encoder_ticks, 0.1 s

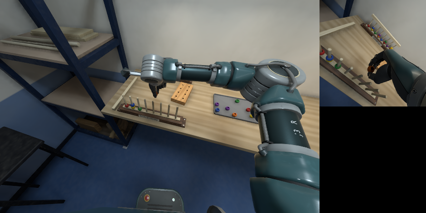R joints 97 22 -91 107 60 -90 88, 538 45 1046, 0 -2 -100, 100 -6 0, 14, tips 15 32 124, 24 62 125, 6 60 125, -10 43 56, -22 42 51. Torso joints 700. Base. Camera 132 2 1418, 65 3 -76, 5 -100 0
3156,2301,1012,3267,2726,1028,3052,14,15,32,124,24,62,125,6,60,125,-10,43,56,-22,42,51,700,0,0,2048

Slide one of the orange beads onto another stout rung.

3159,2231,1008,3231,2729,1015,3085,0,15,44,121,22,56,123,6,55,123,-10,44,56,-22,42,51,700,0,0,2048
